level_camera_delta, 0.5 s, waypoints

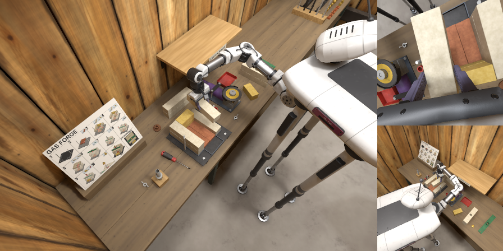R 70 1028 792, 23 97 -7, -74 12 -66, 58. Base. Camera 1252, -1 85 53, 100 1 0

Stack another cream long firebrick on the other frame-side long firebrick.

R512543498499484493485 B500500500
